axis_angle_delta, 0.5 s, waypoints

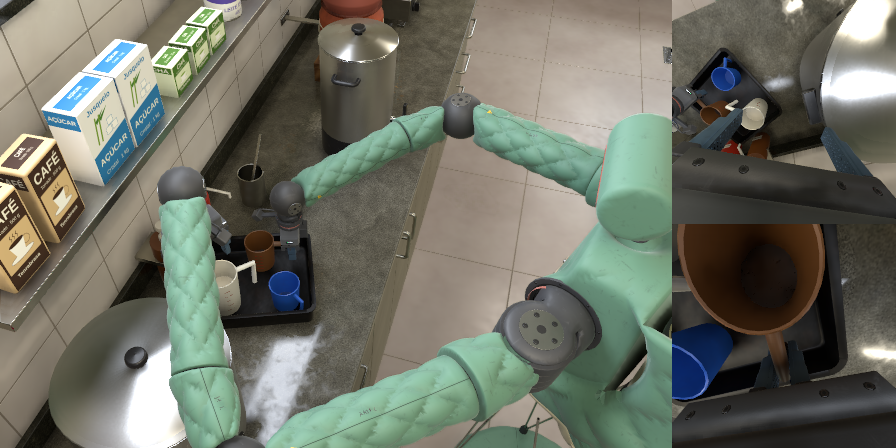R 765 255 961, 0 0 -100, 76 -65 0, 13. L 665 558 1263, 0 0 -100, 0 100 0, 110. Camera -119 886 2257, 50 -45 -74, -67 -74 0

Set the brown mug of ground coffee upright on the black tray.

right position: -0.1 0.0 -1.7; rotation: 0.53 -0.74 0.42 0.3; gripper: 0.0
left position: -0.1 0.0 0.0; rotation: 0.27 -0.94 -0.22 0.1
